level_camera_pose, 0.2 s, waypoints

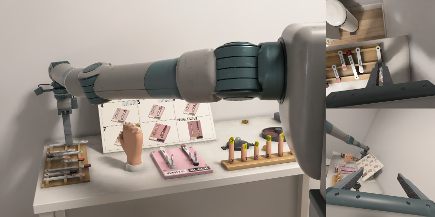R 517 155 1238, -90 7 44, 38 -40 84, 128. L -368 469 1343, 1 100 -1, -24 1 97, 11. Camera 498, -1 26 97, 100 4 0
R629539560410507544538460584128 L408617586501600499476501597011

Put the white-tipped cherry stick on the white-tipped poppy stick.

L408613586501600500476501597000
